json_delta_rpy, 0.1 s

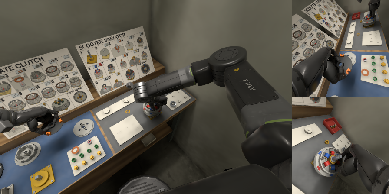R 460 -185 81, -9 -6 -99, 55 -84 0, 11, tips 16 29 123, 15 65 125, 7 44 71, -10 40 64, -22 39 58. L 423 300 157, -13 -18 -97, -82 57 0, 11, tips 17 -29 107, 18 -65 108, 6 -46 62, -10 -43 56, -22 -42 51. Base. Head -15 50. Camera 68 -18 665, 62 -17 -77, -26 -97 0

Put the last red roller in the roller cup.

{"right": {"position": {"x": -0.6, "y": -0.3, "z": 3.5}, "grip": 0.07, "thumb": {"thumb_x": 0.1, "thumb_y": 5.1, "thumb_z": -1.0}, "index": {"index_x": 0.0, "index_y": -4.5, "index_z": -0.9}, "middle": {"middle_x": 0.1, "middle_y": -0.2, "middle_z": -2.3}, "ring": {"ring_x": 0.1, "ring_y": 0.0, "ring_z": -2.7}, "little": {"little_x": -0.1, "little_y": -0.1, "little_z": -1.5}}, "left": {"grip": 0.00}}
